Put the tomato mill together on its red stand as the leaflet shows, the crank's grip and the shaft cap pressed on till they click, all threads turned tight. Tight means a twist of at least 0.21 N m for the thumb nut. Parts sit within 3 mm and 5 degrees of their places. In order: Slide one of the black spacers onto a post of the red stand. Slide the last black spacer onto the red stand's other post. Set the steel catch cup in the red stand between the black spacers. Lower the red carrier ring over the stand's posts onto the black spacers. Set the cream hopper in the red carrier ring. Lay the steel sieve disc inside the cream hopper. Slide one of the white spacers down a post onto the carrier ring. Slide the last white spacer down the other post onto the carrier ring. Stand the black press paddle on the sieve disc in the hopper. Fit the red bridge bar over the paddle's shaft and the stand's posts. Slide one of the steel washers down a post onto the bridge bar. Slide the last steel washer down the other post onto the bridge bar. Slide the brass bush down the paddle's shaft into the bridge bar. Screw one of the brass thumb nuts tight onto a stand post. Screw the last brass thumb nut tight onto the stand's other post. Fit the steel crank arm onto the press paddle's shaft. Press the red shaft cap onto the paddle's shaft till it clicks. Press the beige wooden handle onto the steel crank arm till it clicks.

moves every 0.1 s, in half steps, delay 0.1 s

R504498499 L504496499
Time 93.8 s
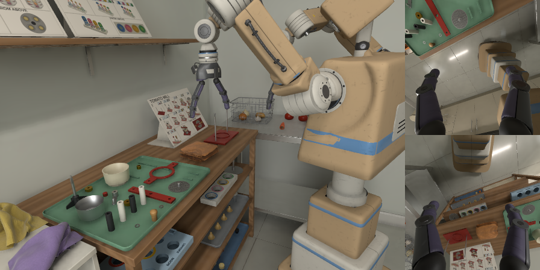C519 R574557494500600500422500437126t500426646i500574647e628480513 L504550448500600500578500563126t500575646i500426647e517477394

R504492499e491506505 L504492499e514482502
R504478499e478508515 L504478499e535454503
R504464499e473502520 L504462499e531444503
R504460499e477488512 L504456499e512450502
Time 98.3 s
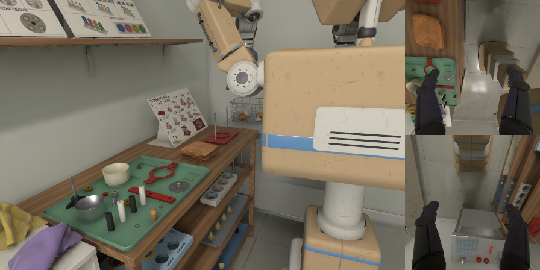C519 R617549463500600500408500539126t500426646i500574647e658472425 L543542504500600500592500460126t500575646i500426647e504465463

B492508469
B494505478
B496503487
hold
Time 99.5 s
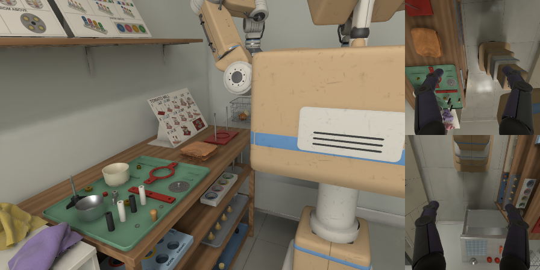C519 R618549458500600500413500549126t500426646i500574647e656472416 L549542507500600500587500451112t500565646i500436647e506465469

Lt500494500i500511500
Lt500495500i500511500
Lt500494500i500511500
Lt500493500i500511500
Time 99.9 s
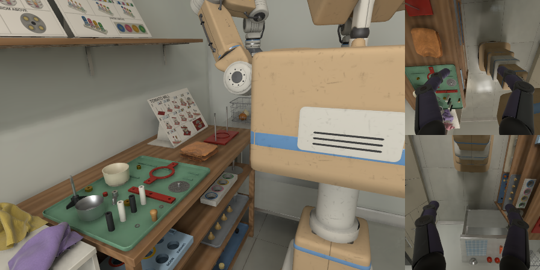C519 R618549459500600500413500549126t500426646i500574647e656472416 L549542507500600500587500451092t500557646i500448647e506465469

Lt500493500i500511500
Lt500492500i500511500
Lt500492500i500512500
Lt500492500i500512500
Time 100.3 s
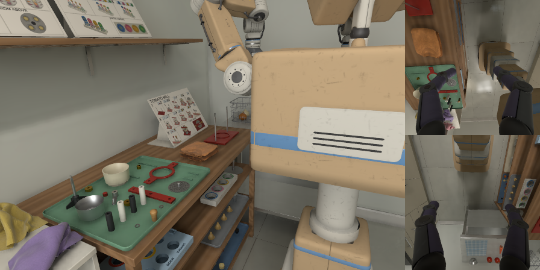C519 R618549459500600500413500549126t500426646i500574647e656472416 L549542507500600500587500451069t500547646i500462647e506465469

Lt500492500i500512500
Lt500491500i500506500
Lt500488500i500506500
Lt500488500
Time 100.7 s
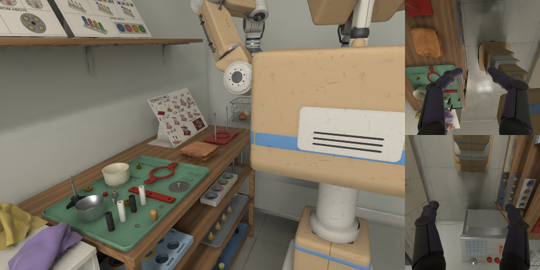C519 R618549459500600500413500549126t500426646i500574647e656472416 L549542507500600500587500451047t500536647i500473647e506465469

Lt500498499i500505499
Lt500492497i500515495
Lt500497499i500502499
Lt500491499i500508498
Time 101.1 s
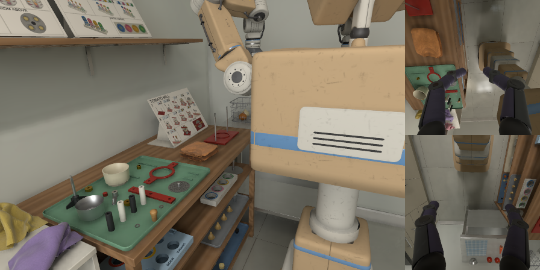C519 R618549459500600500413500549126t500426646i500574647e656472416 L549542507500600500587500451027t500526645i500483645e506465469

Lt500499501i500492502
Li500493502
hold
hold
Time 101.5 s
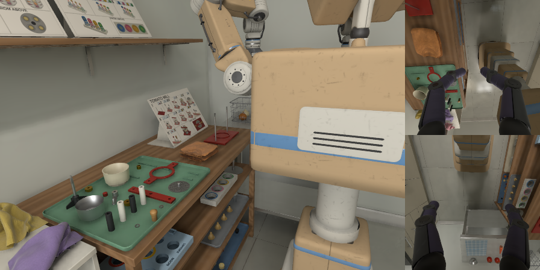C519 R618549459500600500413500549126t500426646i500574647e656472416 L549542507500600500587500451029t500524645i500478646e506465469

hold
L501496494
L503494493
hold
L501496496
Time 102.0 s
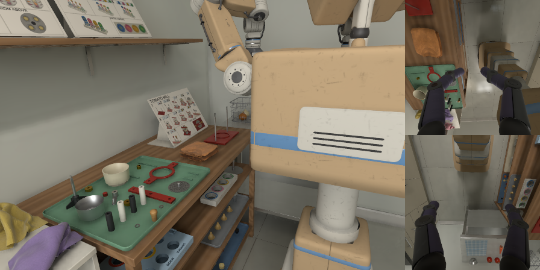C519 R618549459500600500413500549126t500426646i500574647e656472416 L549541506500600500587500451031t500524646i500476647e506465469

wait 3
L498498498500494500500
L490500503500486500500
L481502509502476500500e494502499
L474506512502466500500e493500495
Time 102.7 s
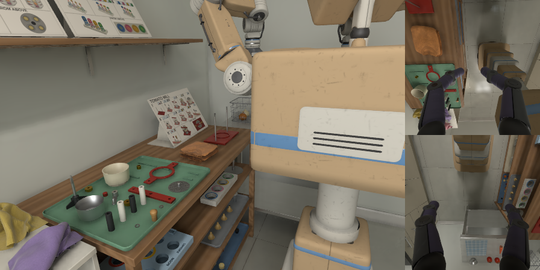C519 R618549458500600500413500549126t500426646i500574647e656472416 L548542507500600500589500455031t500524646i500476647e506465469

L466508515502456500500e491500495
L459510520502446500500e487502494
L449512522502436498500e483504493
L439516524504426497500e480504489
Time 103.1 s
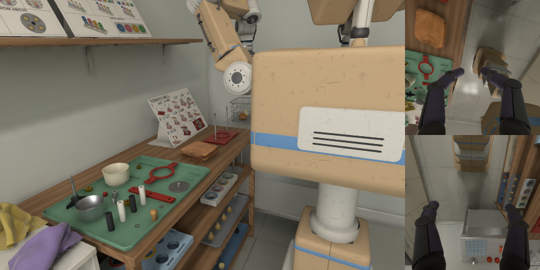C519 R618549459500600500413500549126t500426646i500574647e656472416 L541544511501600500599499485031t500524646i500476647e503465468

L430518521504420497500e478504487
L422520518502412498500e476504488
L413524515502404498500e474506486
L407530512501396496500e471508484
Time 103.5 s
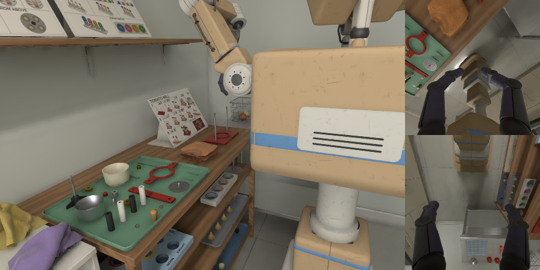C519 R618549459500600500413500549126t500426646i500574647e656472416 L526548516503600502590497543031t500524646i500476647e497466464

L398534506501390496500e469510482
L388538495501382494500e466512479
L386544485499378494500e466514477
L385548473499376494500e466516479
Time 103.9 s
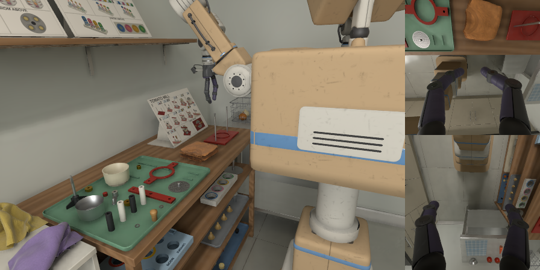C519 R618549459500600500413500549126t500426646i500574647e656472416 L505556519504600505532494595031t500524646i500476647e490469460

L385552463497374494500e464518477
L383558451497368492500e462522475
L390562440495370493500e464524477
L393564425493368493500e466524475
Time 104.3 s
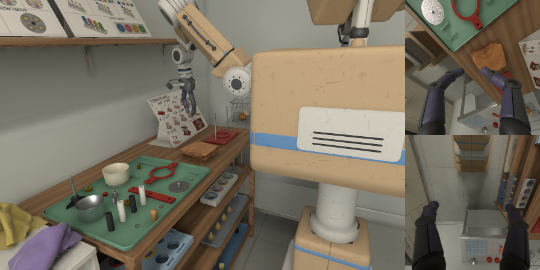C519 R618549459500600500413500549126t500426646i500574647e656472416 L480568512506600507443498582031t500524646i500476647e482473454

L402566414491368493500e468526475
L406566403491370495500e470526474
L409564395492372499500e471524472
L409558382492374503500e473522468
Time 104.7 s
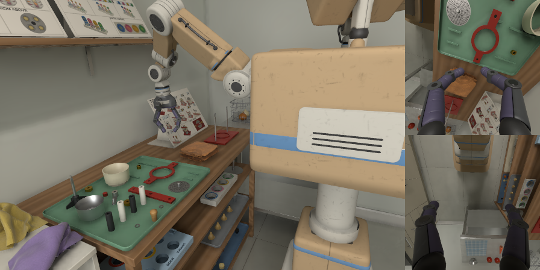C519 R618549458500600500413500549126t500426646i500574647e656472415 L459583496506600506400506501031t500524646i500476647e475478448

L414548378493382509500e478520465
L418540371496388513500e484516462
L422534362496392517500e485514458
L432526359497400519500e487512457
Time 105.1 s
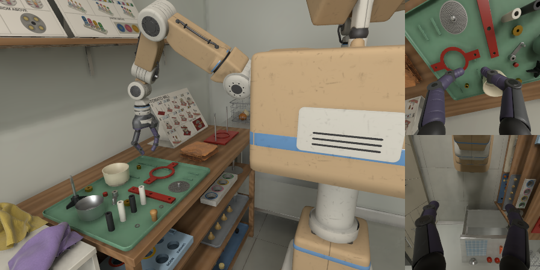C519 R618549458500600500413500549126t500426646i500574647e656472416 L440594471498600503435501424031t500524646i500476647e470482440

L442522357499406518500e492512459
L457518363499416518500e494512462
L470516369498422516500e495512466
L479514378498430516500e493512469
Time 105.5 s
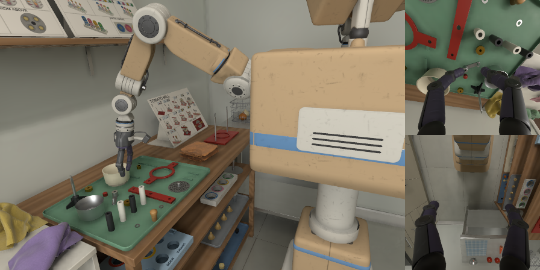C519 R618549458500600500413500549126t500426646i500574647e656472416 L426600442486599496499496400031t500524646i500476647e468484430

L488512393498440514500e494514473
L495508404498448512500e497512478
L501506417498456510500e497510482
L504504431498464510500e498508484
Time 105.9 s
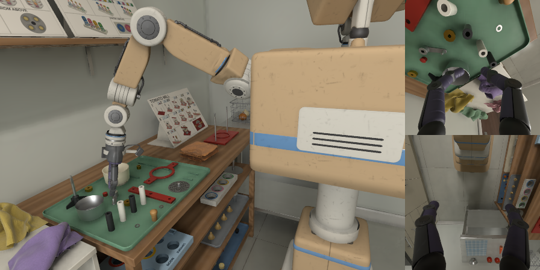C519 R618549458500600500413500549126t500426646i500574647e656472416 L423603419480597487544498410031t500524646i500476647e467487424

L504504449499474508500e497508490
L505502465499482504500
L503498479498490502500
hold
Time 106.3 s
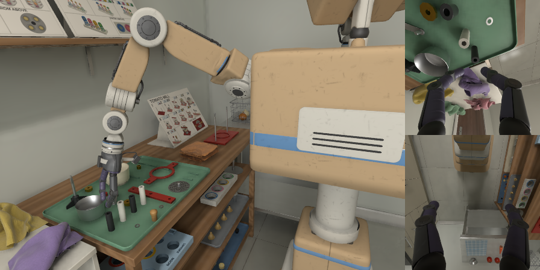C519 R618549458500600500413500549126t500426646i500574647e656472416 L423605407477596482562500421031t500524646i500476647e467488421

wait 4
L502498500
hold
L500498500
hold
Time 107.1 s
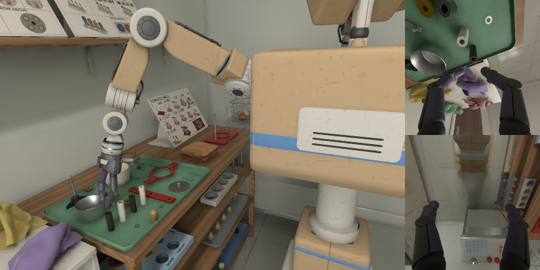C519 R618549458500600500413500549126t500426646i500574647e656472416 L423605406477596481563500422031t500524646i500476647e467488421

hold
hold
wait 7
L504512497
L507528495502498500500
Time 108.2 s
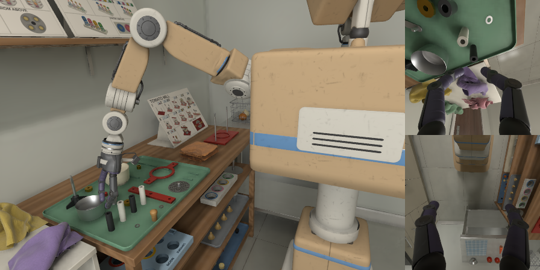C519 R618549458500600500413500549126t500426646i500574647e656472416 L423605406477596481563500422031t500524646i500476647e467488421

L505540495
L503542495
L501534496
L502522498
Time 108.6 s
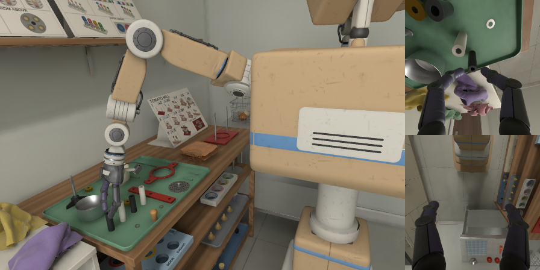C519 R618549458500600500413500549126t500426646i500574647e656472416 L424614406478596482564500423031t500524646i500476647e464494419

L504510497
hold
L502498498
hold
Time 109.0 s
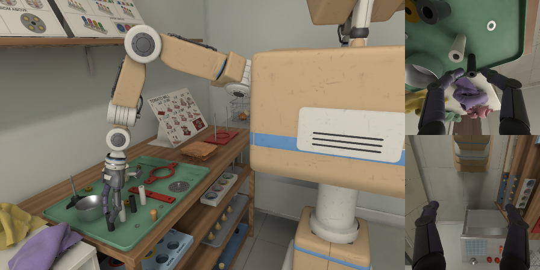C519 R618549458500600500413500549126t500426646i500574647e656472416 L424616406478596482564500423031t500524646i500476647e463497419

Lt500496501i500505500
hold
Lt500495500i500505500
Lt500494500i500505500
Lt500494500i500505500
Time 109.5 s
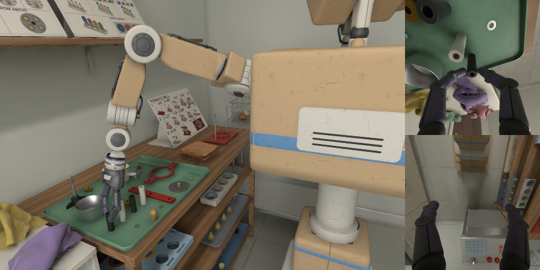C519 R618549458500600500413500549126t500426646i500574647e656472416 L424616406478596482564500423022t500519646i500481647e463497419

Lt500495500i500505500
Lt500499499i500502499
Lt500494497i500510496
Lt500488495i500518492
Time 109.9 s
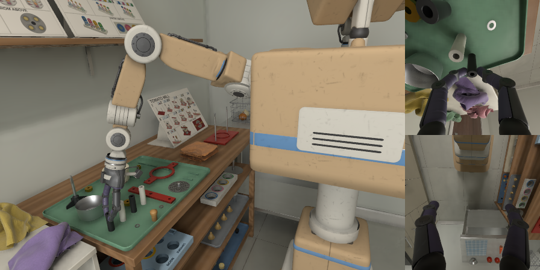C519 R618549458500600500413500549126t500426646i500574647e656472416 L424616406478596482564500423016t500516646i500483647e463497419

Lt500484493i500522490
hold
Li500522490
Lt500486494
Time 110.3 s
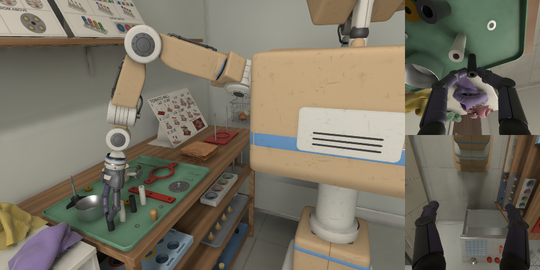C519 R618549458500600500413500549126t500426646i500574647e656472416 L424616406478596482564500423013t500514645i500485646e463497419

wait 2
L502476500
L500450502
L497428519
L492416542500502500500e527438546
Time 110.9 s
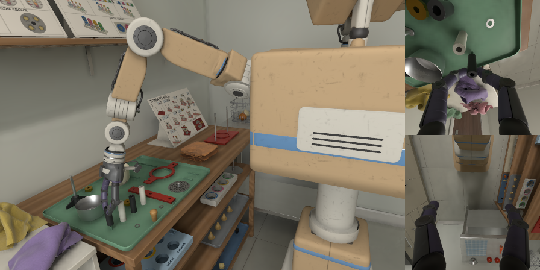C519 R618549458500600500413500549126t500426646i500574647e656472416 L424610406478596482564500423013t500514645i500485646e465493419

L490420566500508500500e526444567
L491432586500514500500e525454569
L492446596500520500500
L495452600502524500500
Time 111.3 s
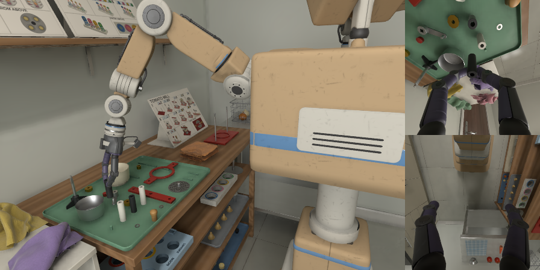C519 R618549459500600500413500549126t500426646i500574647e656472416 L422594422476595483558500419013t500514645i500485646e470481431

L501456601502528500500
L506458604502530500500
L510462602500532500500
L511462601500532500500
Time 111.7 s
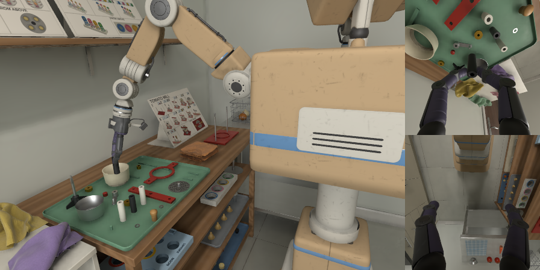C519 R618549458500600500413500549126t500426646i500574647e656472416 L422585444473596488540500408013t500514645i500485646e476475440

L518464603502532500500
L521464600502532500500
L527462599502532500500
L532462600502532500500
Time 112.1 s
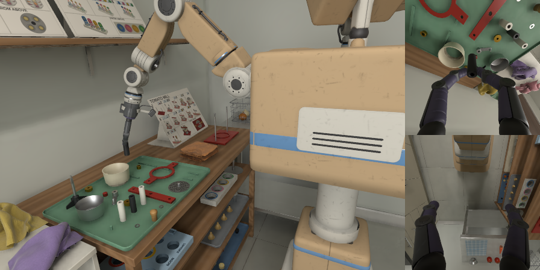C519 R618549459500600500413500549126t500426646i500574647e656472416 L426578466471595495517500402013t500514645i500485646e482471448

L537462597502532500500
L541462595500532500500
L544464592500532498500e513496516
L550462591502532498500e503500506
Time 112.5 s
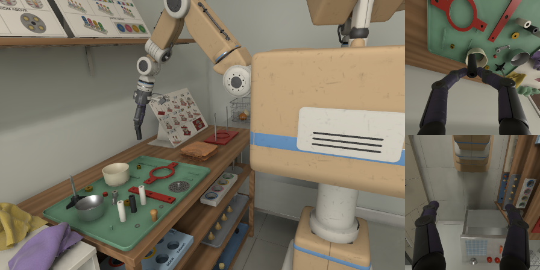C519 R618549459500600500413500549126t500426646i500574647e656472416 L434571487470595501494499400013t500514645i500485646e488468455

L554462589502532500500e503500506
L559462584502532500500e508500515
L563460583500532500500e509500519
L567462579500530500500e507504519
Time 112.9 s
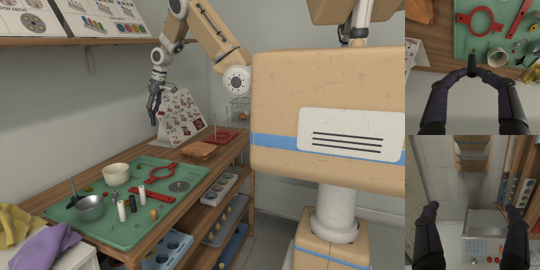C519 R618549458500600500413500549126t500426646i500574647e656472416 L446563507472596508471500404013t500514645i500485646e490467456

L572464576502532500500e501508520
L578464573502532500500e497512523
L579464569500532500500e498514527
L585468564500532498500e501516532
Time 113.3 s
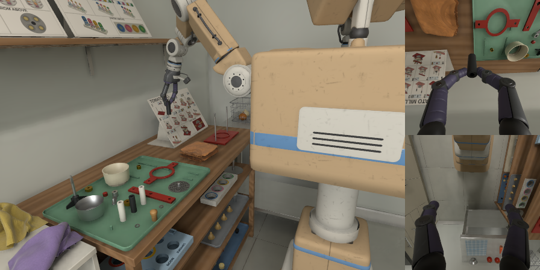C519 R618549459500600500413500549126t500426646i500574647e656472416 L462556524474595515450500414013t500514645i500485646e491468460

L588472559500530498500e503516536
L592474557502530500500e508516541
L597480552502526500500e515520548
L596490548500518500500e520524554
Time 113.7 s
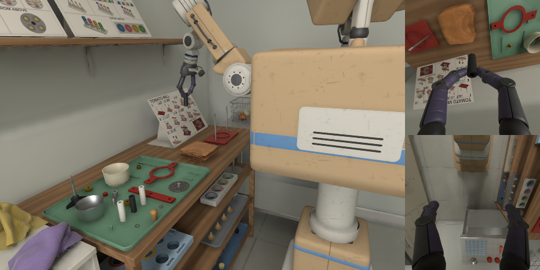C519 R618549459500600500413500549126t500426646i500574647e656472416 L480551537478595520432500427013t500514645i500485646e492470466

L595514540500516498500e517530556
L583534530502514498500e515528548
L555544516502512500500
L527540504502508500500
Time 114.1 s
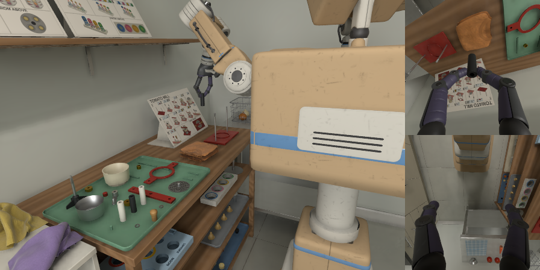C519 R618549459500600500413500549126t500426646i500574647e656472415 L499555545480596522424500435013t500514645i500485646e496475477

L508522497502506498500
L501506496
hold
hold
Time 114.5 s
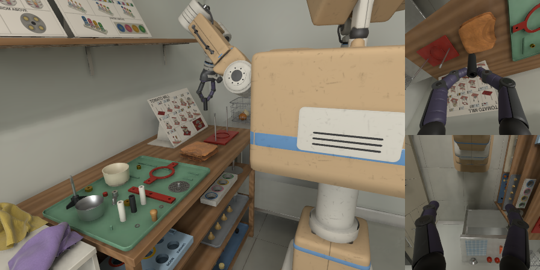C519 R618549458500600500413500549126t500426646i500574647e656472415 L501560545482596523422500437013t500514645i500485646e496478479

hold
hold
hold
L499496494
hold
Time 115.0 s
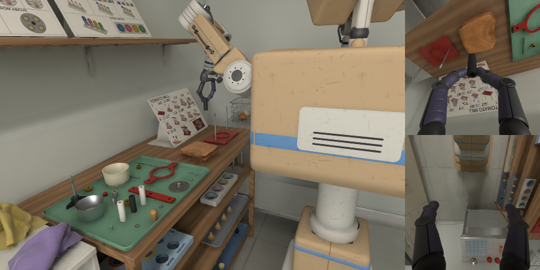C519 R618549459500600500413500549126t500426646i500574647e656472415 L501560546482596523422501437013t500514645i500485646e496478479

hold
hold
B501500500
B505501500
B510502500
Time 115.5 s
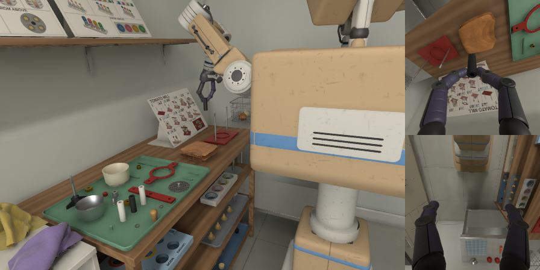C519 R618549459500600500413500549126t500426646i500574647e656472416 L500560545482596523422501437013t500514645i500485646e495478479

B516502500
B522502500
B527503500
B532504500
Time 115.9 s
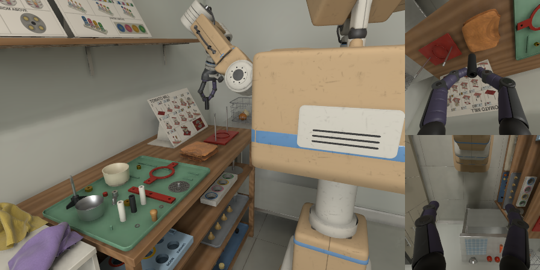C519 R621549465500600500413500549126t500426646i500574647e658472422 L503560551482596523422501437013t500514645i500485646e498478485

B536505499
B539505499
B543505500
B545506500
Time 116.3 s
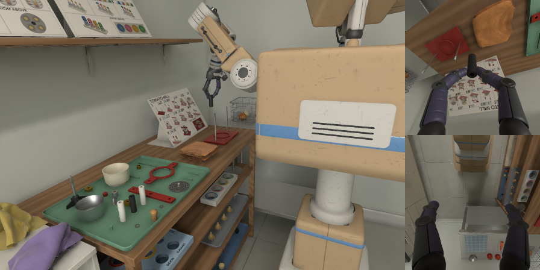C519 R626549478500600500413500549126t500426646i500574647e664472435 L509560565482596523422501437013t500514645i500485646e504478499

B547506500
L502496498 B548506500
B548506500
B548506500
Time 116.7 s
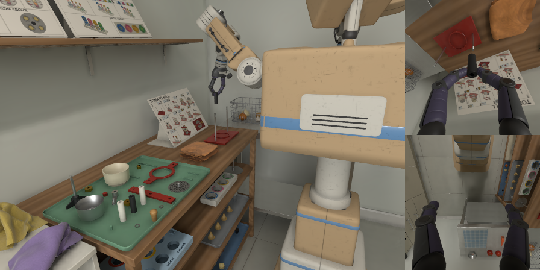C519 R634549497500600500413500549126t500426646i500574647e671472453 L516560584482596523422500437013t500514645i500485646e511478517

B545506500
B545506500
B542505500
B540505500
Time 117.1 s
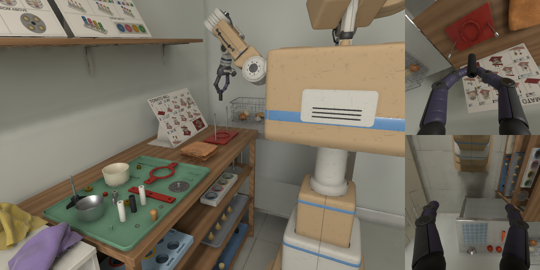C519 R641549515500600500413500549126t500426646i500574647e678472471 L523560602482596523422500437013t500514645i500485646e518478535

B534505500
B531504500
B526503500
B521503500
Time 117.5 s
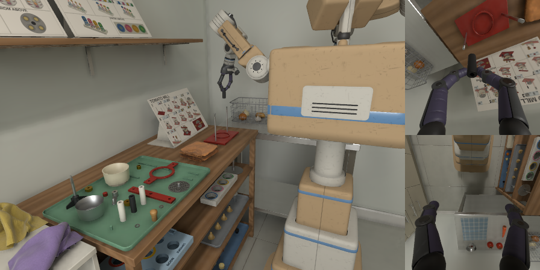C519 R647549529500600500413500549126t500426646i500574647e684472486 L529560616482596523422500437013t500514645i500485646e523478549

B516502500
B510501500
hold
hold
